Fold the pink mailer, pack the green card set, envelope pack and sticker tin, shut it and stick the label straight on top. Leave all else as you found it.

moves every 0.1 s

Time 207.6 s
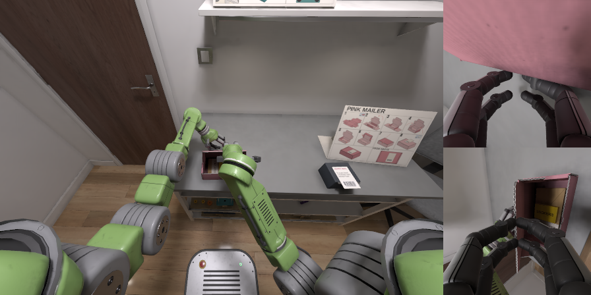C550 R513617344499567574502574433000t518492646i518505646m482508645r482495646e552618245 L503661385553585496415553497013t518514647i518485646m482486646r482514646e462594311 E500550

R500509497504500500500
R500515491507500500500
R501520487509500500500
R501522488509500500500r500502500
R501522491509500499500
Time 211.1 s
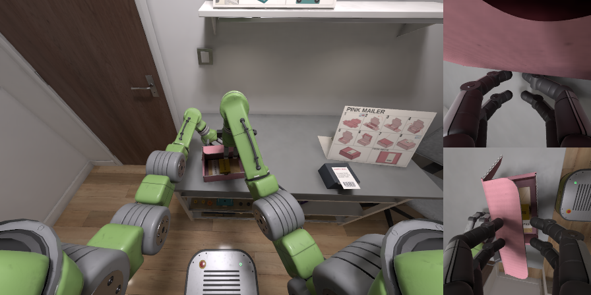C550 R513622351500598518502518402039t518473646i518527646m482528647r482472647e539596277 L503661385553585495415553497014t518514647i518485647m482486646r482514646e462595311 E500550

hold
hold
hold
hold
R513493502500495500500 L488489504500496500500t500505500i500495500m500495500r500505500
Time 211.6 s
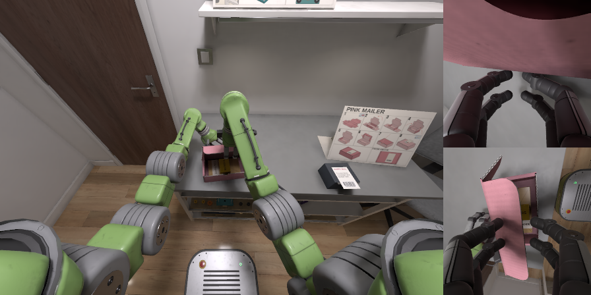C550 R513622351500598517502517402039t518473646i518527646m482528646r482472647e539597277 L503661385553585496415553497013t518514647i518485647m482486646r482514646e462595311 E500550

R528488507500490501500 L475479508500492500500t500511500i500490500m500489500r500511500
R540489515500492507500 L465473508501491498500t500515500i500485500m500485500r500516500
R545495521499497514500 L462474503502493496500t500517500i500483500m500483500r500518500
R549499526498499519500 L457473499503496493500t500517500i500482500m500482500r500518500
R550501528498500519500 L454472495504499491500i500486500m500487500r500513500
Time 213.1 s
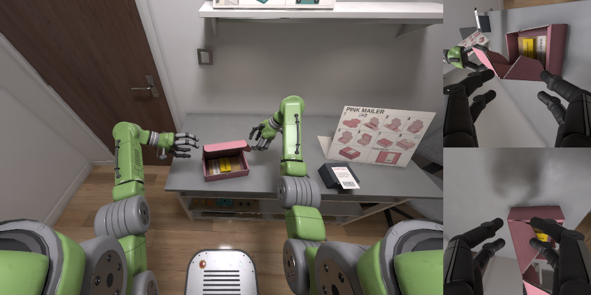C550 R546636375465593513507516402039t518473646i518527646m482527646r482472647e560603294 L471628358583554517445584502068t518542647i518458647m482458647r482542646e444598274 E500550

L524501495
L511500498
hold
L500499499500500499500
hold
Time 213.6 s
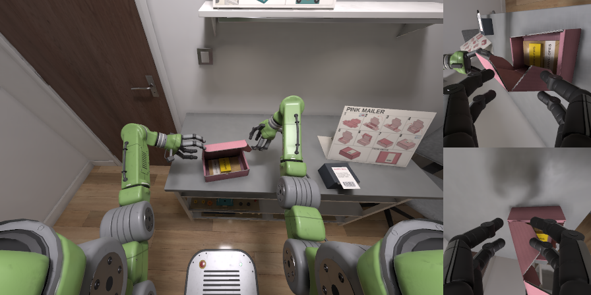C550 R546637375465593513507516402039t518473646i518527646m482527646r482472647e560603294 L478628356583553516446584502068t518542647i518458647m482458647r482542646e446600272 E500550

hold
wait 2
L500500499
R501499499
L500500499
hold
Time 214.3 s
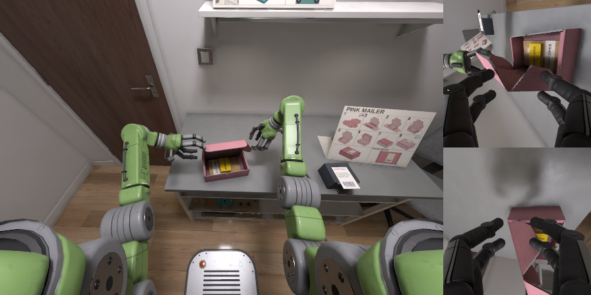C550 R546637375465593513507516402039t518473646i518527646m482527646r482472647e560603294 L478628356584552516447584502068t518542647i518458647m482458647r482542646e446600272 E500550

hold
hold
R497500502500498501500 L507499502498498500500
R495500504500496501500 L512498504496496500500
R494501502500496500500 L513498504496496500500
R493502497 L509499502498497499500
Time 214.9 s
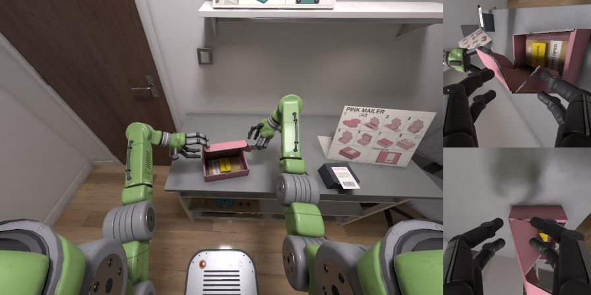C550 R544637376464593511511516402039t518473646i518527646m482527646r482472647e559602295 L482628358583553517447585496068t518542647i518458647m482458647r482542646e447600272 E500550

R491502493 L505499500
R490502490 L502499499
R491501492 L503499500500500500500
R493501495 L504499500
R495501497 L505499500
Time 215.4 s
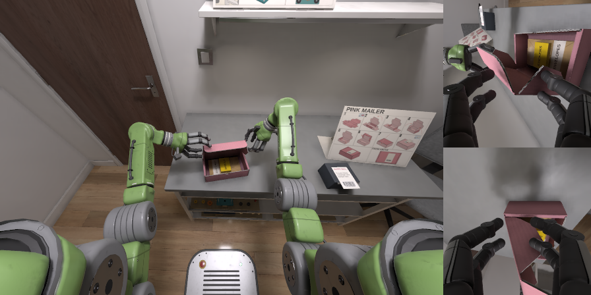C550 R540638373464593511511516402039t518473646i518527646m482527646r482472647e558604293 L483628359583553517447585495069t518543647i518458647m482458647r482542646e448601272 E500550

R496501496m500502501 L505500500
R497502495 L505504497503500500500t500499499
R499504494 L503508493506500501500
R500505494 L502510490508500501500
R500504494 L502511490508500501500t500499500
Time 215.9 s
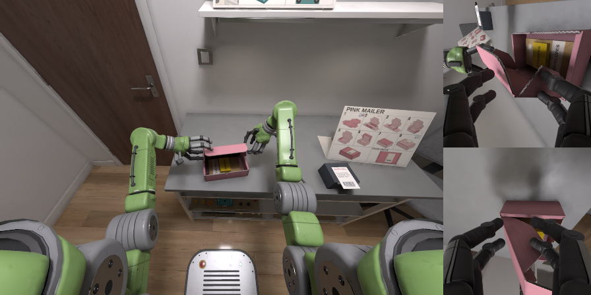C550 R540640371464593511511516402039t518473646i518527646m482528647r482472647e557606291 L485631357582552522446584502068t518542646i518458647m482458647r482542646e449603268 E500550

R501506494 L502512490508500501500
R501507493m500501500 L502513489508500501500
R501509493 L502513488508500501500t500500501
R500509493 L502514488508500501500
R500508494 L503513488508500501500
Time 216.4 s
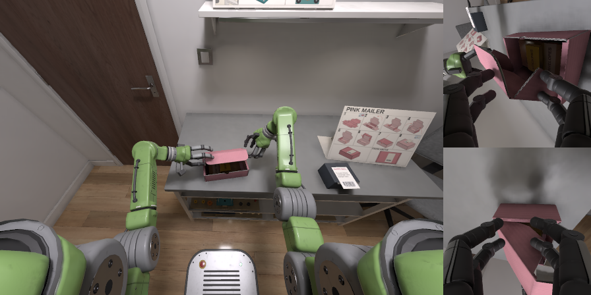C550 R540644368464593511511516402039t518473646i518527646m482529647r482472647e557609288 L486638352581551529444581514068t518542647i518458647m482458647r482542646e451608259 E500550

R501507494 L503513488507500501500
R502504496m500500499 L502513489506500501500
R503498496m500499499 L502512490505500501500
R507485494501500498500 L501507494
R500500499500500500500 L500500499500500500500
hold
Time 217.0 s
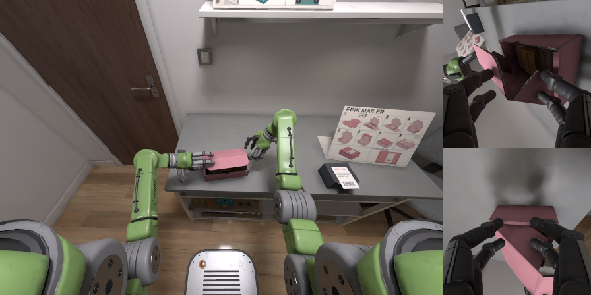C550 R540646367464593511511516402039t518473646i518527646m482528646r482472647e557611286 L486641349580550533443580520069t518542647i518457647m482458647r482542646e453611253 E500550

Lt500501500
R500499499
hold
L500499499
Rm500500501 Lt500499500
hold
R502497498
R507485496500500499500 L500499499498502502500
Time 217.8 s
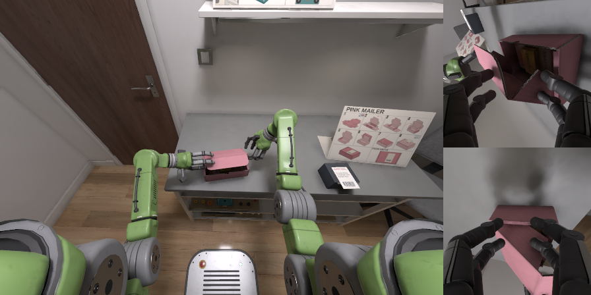C550 R541645367464593511511516402039t518473646i518528646m482528647r482472647e557611286 L486641349580550532442579519069t518542647i518457647m482458647r482542646e453611253 E500550

R511471491501500497500 L500499499496503505500e498500511
R505459484502500492500 L500498500494504506500
R495457478502501487500 L500498500494504506500
R480464476502501485500 L500498499495504505500e499499514
R467477478501501486500 L499499499495503505500
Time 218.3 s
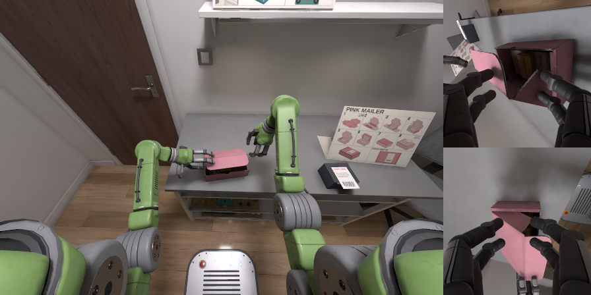C550 R539627358481597515513518402039t518473646i518528646m482528647r482472647e554602281 L486641349577560522436575516069t518542647i518457647m482458647r482542646e452610259 E500550

R455491481501500487500
R449500484501500489500 L500499500
R453507486501500491500
R461510488501500494500
R476511491
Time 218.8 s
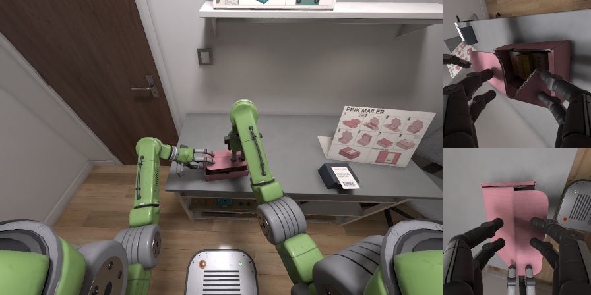C550 R517629351498598517515518403039t518473646i518528646m482528647r482472647e543603276 L486641349576562520435575515069t518542647i518457647m482458647r482542646e452610261 E500550

R488511495 Li500502500
R497510499
R500508501 L498498500t500497500i500504500m500503500r500497500
R501504500e500501501 L487492504t500491500i500500499m500509500r500491500e496503509
Re499502502 L475486511499500501500t500488500i500499500m500512500r500488500e492503519
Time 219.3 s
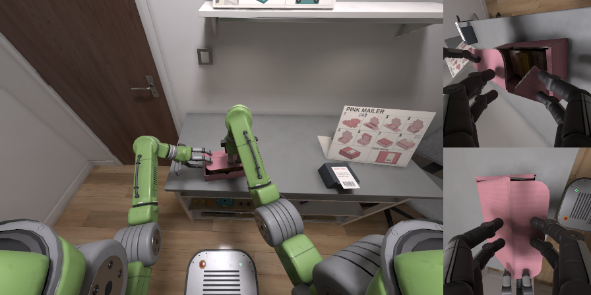C550 R515633351497598517515517403039t518473646i518528646m482528647r482472647e541605276 L483639350576562520435574515061t518536647i518459646m482463647r482537647e451609262 E500550

R500500499m500499499 L468485522493498505500t500488500m500512500r500488500
R500499500 L469490533488496509500t500488500m500512500r500488500
L477499542486494510500t500487500m500512500r500488500
Rm500501500 L487507547488493511500t500488500m500512500r500488500
L499515547490493511500t500494500m500506500r500493500
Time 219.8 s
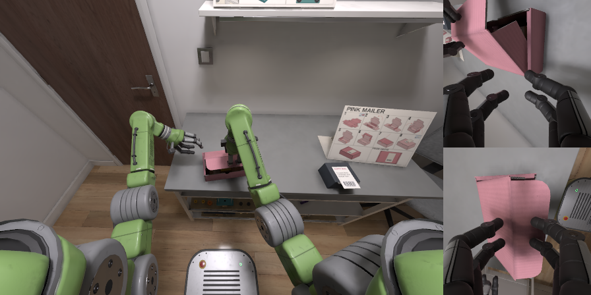C550 R515632351497598517515518403040t518473646i518528646m482527646r482472647e542605275 L471638369565575511424565495043t518516647i518457647m482481647r482519647e446601284 E500550

L509519544492494510500t500497500m500506500r500495500
L522523537494496508500t500495498i500507499m500506498r500495498
L533524530496498507500t500486494i500522496m500519492r500482492
L542526522497499505500t500501500i500504500m500501500r500499500
L546526517498499504500t500505502i500503501
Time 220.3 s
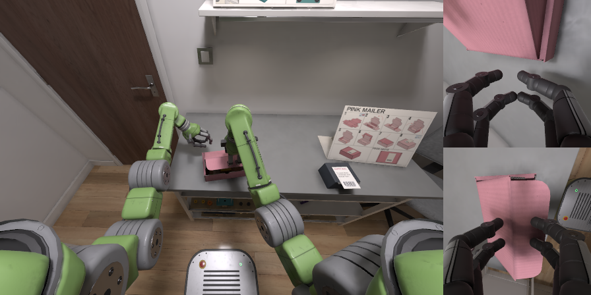C550 R515632351497598517515518403040t518473646i518528646m482528646r482472647e542605275 L484650386555583505418555485026t518510645i518469646m482491644r482510644e451597304 E500550

L545527512498499503500i500503502
L540526507i500511500
L531521500i500512500
L522515495501500501500i500512500
L512508491t500493497i500508497m500510496r500490496
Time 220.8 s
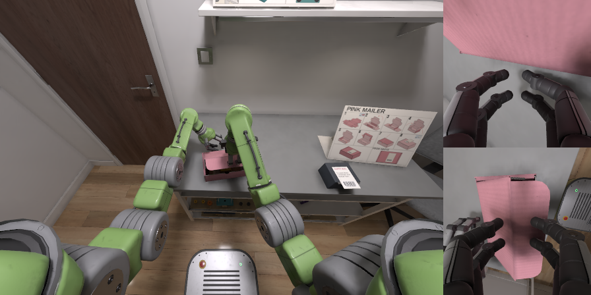C550 R515632351497598517515517403039t518473646i518528646m482528646r482472647e541605275 L500660388553585503417553484017t518514646i518482647m482486646r482514646e460598309 E500550

Ri500499500 L505503491t500485493i500518492m500522490r500478490
L501501493t500502501i500503501m500497501r500502501
hold
Li500495504
Lm500496501
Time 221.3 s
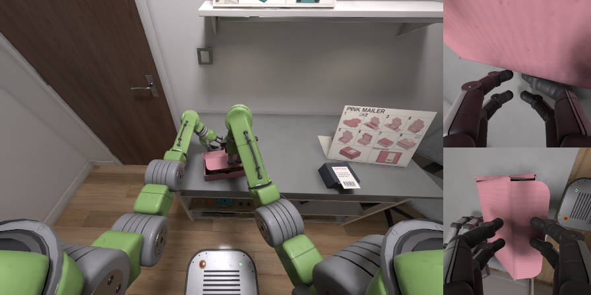C550 R515632351497598517515517403039t518473646i518528646m482528646r482472647e542605275 L500661386553585504417553484012t518514647i518486647m482486646r482514646e461600307 E500550

R500501499
R500507499504500500500
R500513500507500501500i500500501
R500516501509500502500
R500514502509500502500
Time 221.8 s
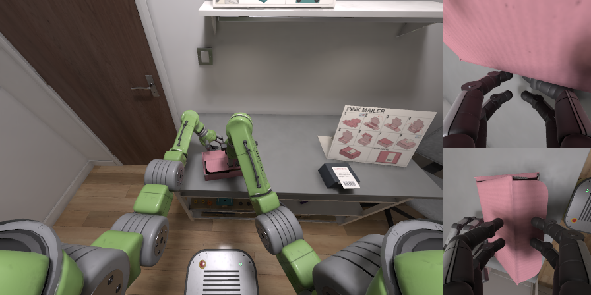C550 R515637352496596526515527405041t518473646i518529647m482528646r482472647e542611272 L500661386553585504417553485013t518515647i518486647m482485646r482514646e461600307 E500550

R500512502510500501500
R499509503511500501500
R499509503511500502500i500497499
R499510502511500502500m500498500
R500511500510500502500m500498501
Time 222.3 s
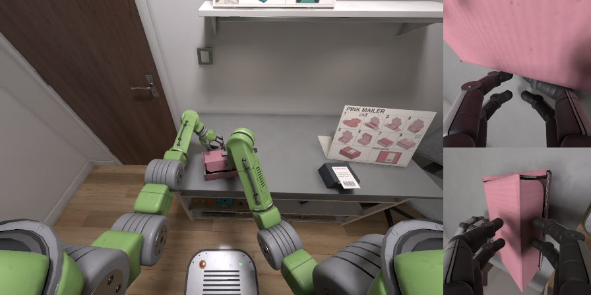C550 R515642354493590543514543411041t518473646i518529647m482530646r482472647e545621265 L500661386553585504417553485013t518515647i518486647m482485646r482514646e460600307 E500550

R500512498509500501500i500496499m500497501
R500512497508500501500 Li500499500
R500513496508500501500
R501512495508500501500i500496499m500497500
R501511495507500501500m500497500 L501499498
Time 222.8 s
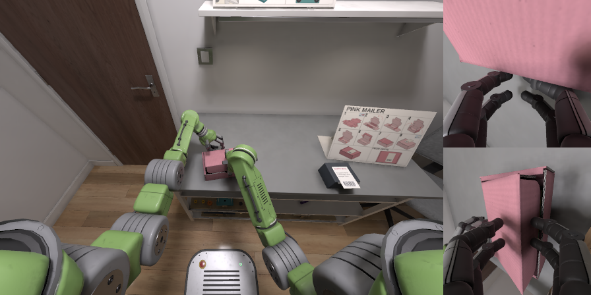C550 R515647352491584554513555417039t518473646i518527646m482528647r482472647e548628255 L500661386553585504417553485013t518515647i518486646m482485646r482514646e460600307 E500550

R500508495506500501500m500497500
R500506497 Lt501499499
R500503498
R500501499501501500500
hold
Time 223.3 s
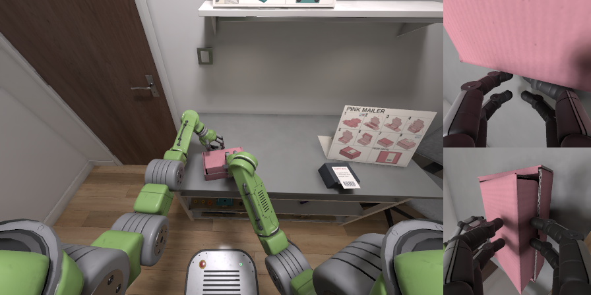C550 R515649351491581558513558420038t518473646i518526646m482527647r482472647e550630250 L500661386553585504417553485013t519515646i518486646m482485646r482514646e460600307 E500550

R500501500501500500500i500500501
Rm500499500 Li500498500
hold
R500501500499500500500t500496500i500504500m500503500r500497500
R500502499492500499500i500505500m500504500r500496500e494498516 Lt500499500i500498501
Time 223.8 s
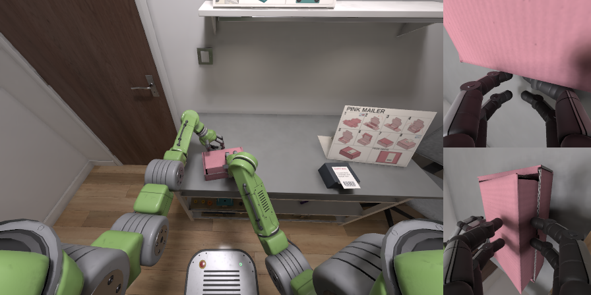C550 R515649350491582556513557419042t518470646i518528646m482529647r482471647e550630250 L500661386553585504417553485014t519515646i518485646m482485646r482514646e461600307 E500550

R501504497486499498500i500505500r500497500
R501506495485499498500t500496500i500506500m500506500r500496500 Li500500501
R501509493488499498500i500504500m500504500 Li500501500
R502513492491499498500r500497500
R501514493494500499500t500499500
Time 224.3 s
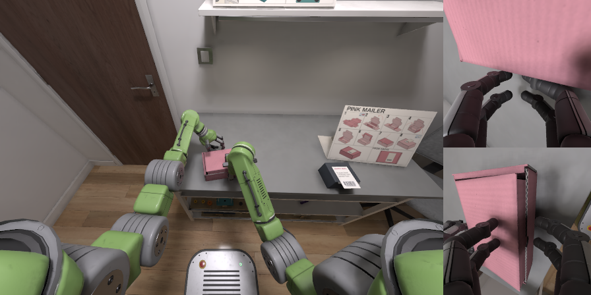C550 R516654348493592538516539409054t518465646i518534646m482534647r482463647e547627258 L500661386553585504417553484013t519514646i518485647m482485646r482514646e461600307 E500550

R501513495r500501500 Lt500501500
R501512496t500501500i500498500m500498500
R501508497t500506499i500492499m500493499r500509499
Rt500509499i500488498m500488498r500515498
Rt500510499i500488498m500488498r500517498
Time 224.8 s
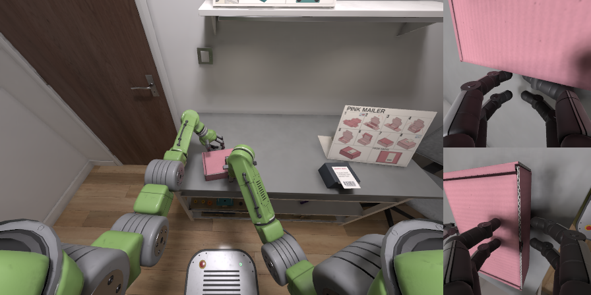C550 R516657347493593537516538409039t518471646i518526645m482526645r482468646e548628257 L500661386553585504417553484014t519515646i518485647m482485646r482514646e461600307 E500550

Rt500506499i500494499m500494499
Rt500497501i500506502m500506502r500500501
Rt500491501i500512502m500512502r500493501
R501497499t500492501r500492501 L495495499
R503484500m500506500r500491501 L481480499e491500499
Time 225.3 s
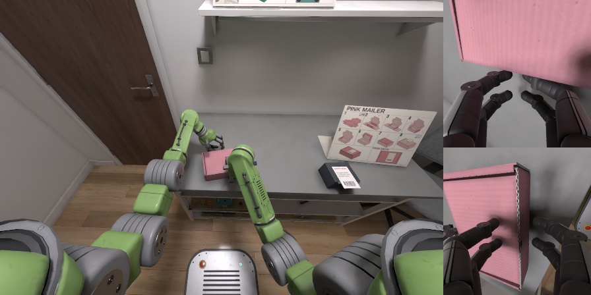C550 R517657346493593537516537409050t518466646i518532647m482532647r482466647e548628257 L499659386553585504417553484014t519515646i518485647m482485646r482514646e460600307 E500550

R506470501i500503500r500497500 L468467496501500501500
R510465502r500501500 L463462488502499504500
R516467504501500500500t500504500i500496500m500496500r500504500 L465465477504499508500
R527471508505500500500t500509500i500490500m500490500r500510500 L468468467506499512500
R537476512509500501500t500512500i500488500m500488500r500512500 L471471460507498515500
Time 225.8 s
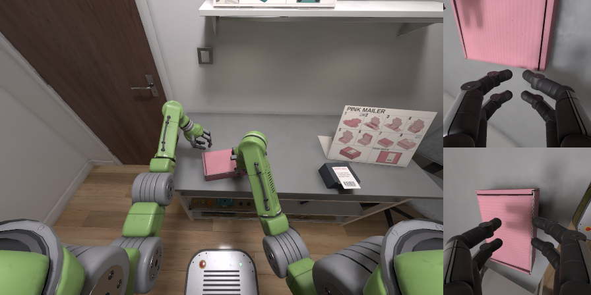C550 R526641350493591541516541410040t518472646i518528647m482528647r482470647e549623260 L482642376542590511411543486014t519515646i518485647m482485646r482514646e455601296 E500550

R545479515512500502500t500501500i500498500m500498500r500503500 L472473457508498517500
R548481516512500502500t500509497i500486496m500486496r500514496e507503498 L473474458507499517500e502507458
R544483515511500501500t500503500i500497500m500497500r500504500 L474476462506499515500
R535487513509500501500t500507499i500491498m500491498r500510498 L479481469505499512500
R519493508t500497502i500503502m500503502r500497502 L487490482502499508500
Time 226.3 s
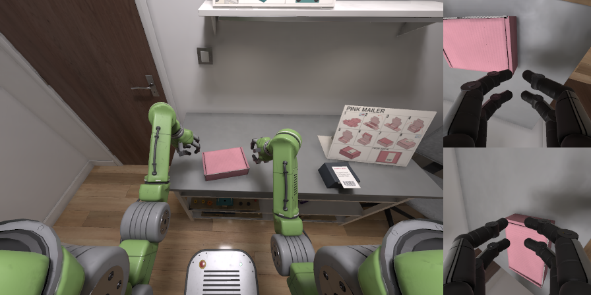C550 R546632358489582556514557419021t518480645i518517645m482517645r482482645e553624260 L468631359518595524403522487014t519515646i518485647m482485646r482514646e455604275 E500550

R506497502t500499501r500498501 L496497493500500503500
hold
hold
hold
hold
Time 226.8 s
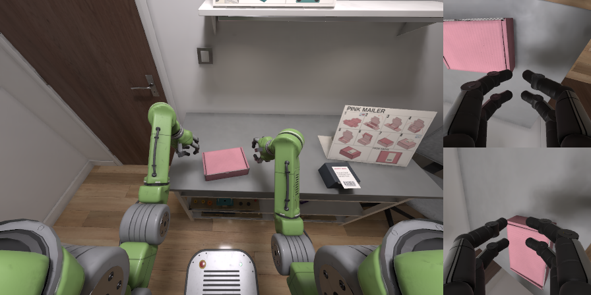C550 R547632358490582556514557419026t518479647i518521647m482521647r482479646e554624259 L468631358517596524403521487014t519515646i518485647m482485646r482514646e456603273 E500550

hold
hold
R499500499
hold
L499499499
Li500502500m500501500r500499500
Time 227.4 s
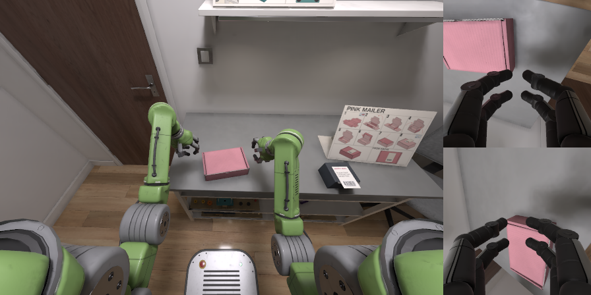C550 R546632358490582556514557419026t518479647i518521647m482521647r482479646e553625259 L468631358517596524403521487014t519515646i518485647m482485646r482514646e456603273 E500550

R488501488506499501500 L488500494502506495500t500496500i500506499m500505500r500496500
R471503473514497504500 L473500487504514487500i500506500
R460504461520495505500 L467499484506516484500t500496500i500505500m500505500r500496500
R457502458522494505500 L472499485505513486500t500496500i500505500m500505500r500495500
R457503459522494505500 L484500491503508492500t500496500i500505500m500505500
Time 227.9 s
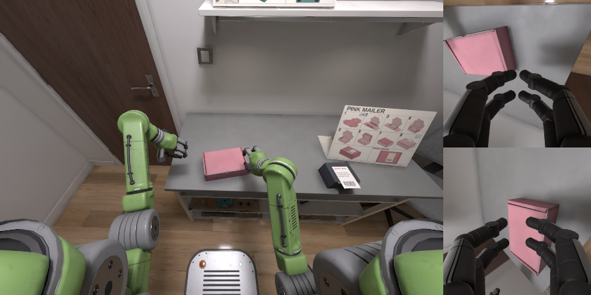C550 R533633346482566573515576436026t518479647i518521647m482521647r482479646e555632235 L458631354539589525408538507002t519510646i518492647m482491647r482509646e449605269 E500550

R459505462521494506500 L494500497501504497500t500496500i500504500m500505500r500495500
R467504469518495505500 Lt500496500r500496500
R477503478513496503500 Lt500495498i500508497m500508497r500493497
R486501487507497502500 Lt500487494i500520490m500519490r500481490
Lt500495498i500510496m500509496r500491496
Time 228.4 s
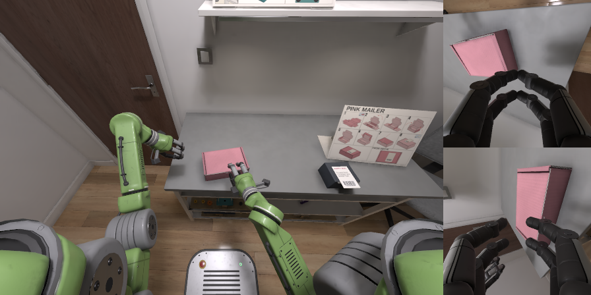C550 R517634333473543586513590459027t518479647i518521647m482521647r482479646e569632215 L456631353542588524409541511000t519506646i518495647m482495647r482506646e448605269 E500550

Lt500497499i500506498m500506498r500494498
Lr500495498
Lt500497498i500506497m500506497
Li500506497m500506497
Li500505497
R501500500 Lm500505497
hold
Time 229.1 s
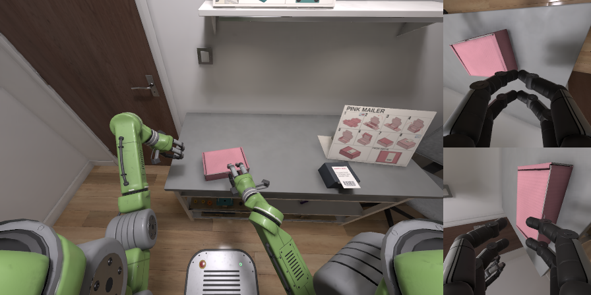C550 R517634332472543586513590460027t518479647i518521647m482521647r482479646e569632214 L456631353542588524409541511000t519507646i518495647m482494647r482506647e448605269 E500550

Lr500495498
Lt500497499
Lm500505498
B500499500
Lr500496498 B500494498
B499486494
Lt500498499i500504498 B498476489
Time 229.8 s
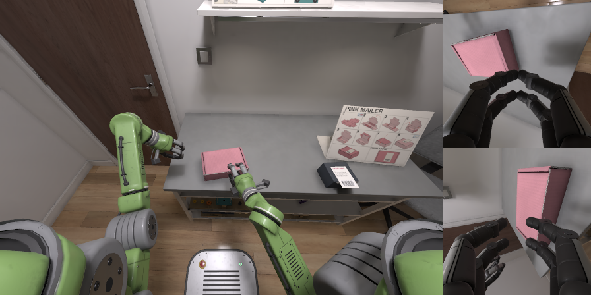C550 R518634333472543586514590459027t518479647i518521647m482521647r482479646e571632214 L457631353542587524409541511000t519507646i518495647m482494647r482506647e450605269 E500550

B497466486
Lr500496498 B497457482
Lt500498498 B497450479
B496444476
Lm500504498 B495439475
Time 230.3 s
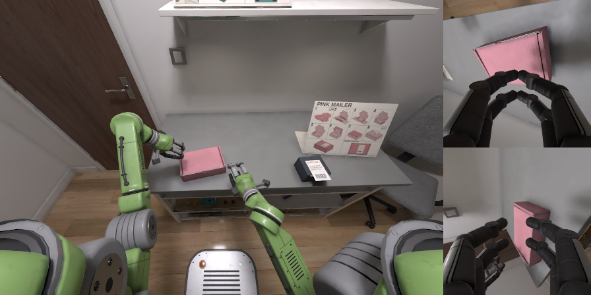C550 R517634333472543586513590459027t518479647i518521647m482521647r482479646e570632214 L457631353542588524409541511000t519508646i518495646m482494647r482507646e448605269 E500550

B494435473
B494432471
B494430470
B494429470
B494430470
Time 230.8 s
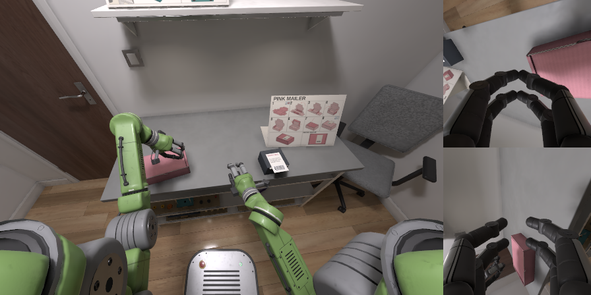C550 R517634332472543586513590459027t518479647i518521647m482521647r482479646e569632214 L456631353542588524409541511000t519508646i518495646m482494646r482506646e448605269 E500550

Lr500497498 B494433471
B495437473
B495442476
B496447478
B497454480
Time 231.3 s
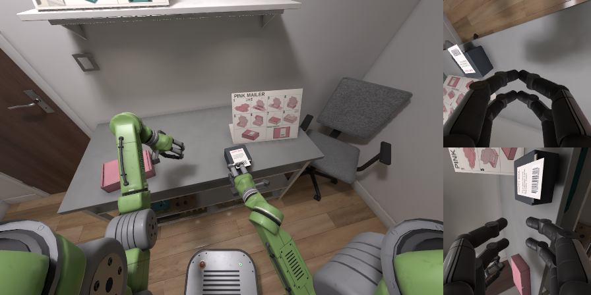C550 R517634332472543586513591459027t518479647i518521647m482521647r482479646e569632214 L456631353542588524409540511000t519508646i518495646m482494646r482507646e447605269 E500550

B498462484
B498471488
B498480492
B499490495
hold
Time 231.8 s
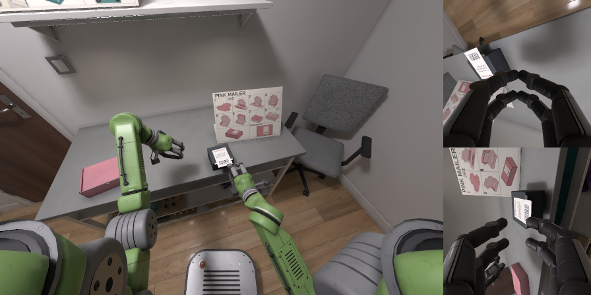C550 R516634333472542586513591460027t518479647i518521647m482521647r482479646e568632214 L455631353542588524409540511000t519508646i518495646m482494646r482507646e446605269 E500550

hold
hold
hold
hold
hold
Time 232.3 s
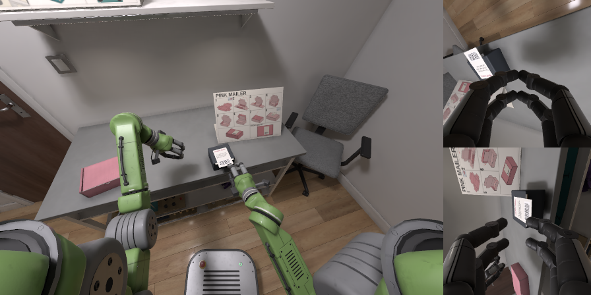C550 R517634333472543586513590459027t518479647i518521647m482521647r482479646e570632214 L456631353542588524409541511000t519508646i518495646m482494646r482507646e448605269 E500550

hold
hold
R499502501i500499500m500499500
R496514508502500501500t500502499i500496499m500497499r500503499
R494528516504499501500t500508497i500488496m500488496r500511496
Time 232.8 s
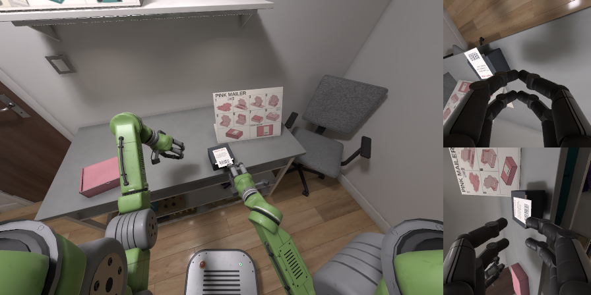C550 R517636334472542586513591460025t518479646i518520647m482520647r482479646e569633215 L456631353542588524409541511000t519508646i518495646m482494646r482507646e448605269 E500550

R492535520505499501500t500502499i500497499m500497499r500502499
R492534521505499501500t500506499i500490497m500490497r500509498
R492528520504499501500t500498502i500505502m500505502r500496502
R493522519503500501500t500501500i500498500m500498500r500503500
R494514517t500497501i500507502m500506502r500495502
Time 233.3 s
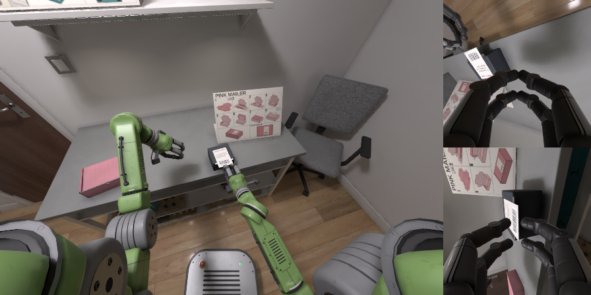C550 R512652345470535589512594467015t518484646i518514645m482514645r482485645e565637220 L456631353542588524409541511000t519508646i518495646m482494646r482507646e448605269 E500550

R494507517t500498501
R494503516
R495502515
R497501509
R499499503
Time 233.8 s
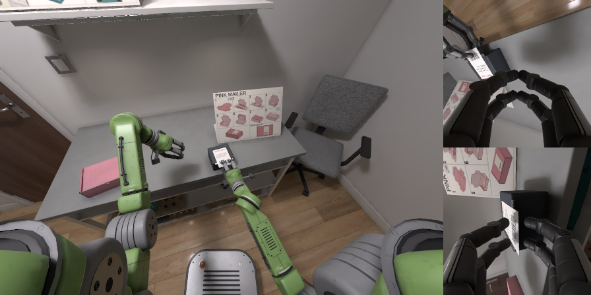C550 R510654353470534589511594468021t518481647i518519646m482518646r482482646e561640227 L456631353542588524409541511000t519508646i518495646m482494646r482507646e448605269 E500550

Lm500503498
R500499499t500503500i500498500m500498500r500502500
Rt500505500i500496500m500496500r500504500
Rt500505500i500496500r500505500 Li500503498
Rt500505500i500496500m500496500r500505500
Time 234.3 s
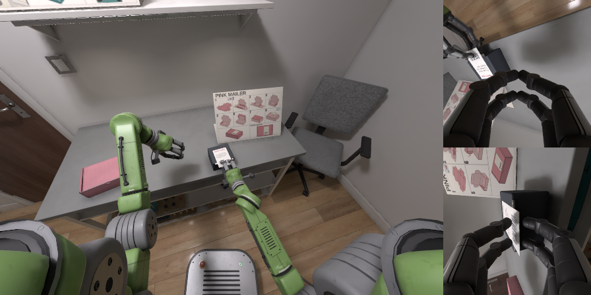C550 R509654353470534589511594467014t518486647i518516646m482515646r482485646e561640228 L456631353542588524409541511000t519508646i518495646m482494646r482507646e448605269 E500550

Rt500505500i500496500m500496500r500505500 Lt500498499
Rt500505500i500496500m500496500r500505500
Rt500505500i500496500m500496500r500505500
Rt500505500i500495500m500496500r500505500 Lt500501501i500498501m500499501r500501501
Rt500502500i500495500m500496500r500505500
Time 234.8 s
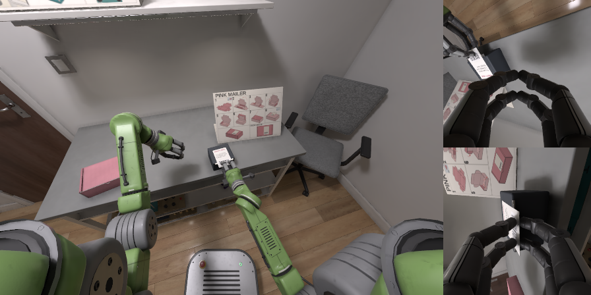C550 R509654353470534589511594468001t518493647i518510646m482509646r482492647e561640228 L456631353542588524409541511000t519508646i518494646m482493646r482507646e448605269 E500550

Rt500500499i500495500m500496500 Lt500500501i500499501
Rt500502499i500499499m500499499r500502499 Lt500498500r500499500
Rt500510496i500490495m500490495r500511494 Lt500497500i500501500m500501500r500498500
Rt500516493i500482490m500481490r500521489 Lt500492495i500515492m500514493r500486493
R501499498t500519490i500475486m500475486r500526485 Lt500482489i500529481m500529482r500472482
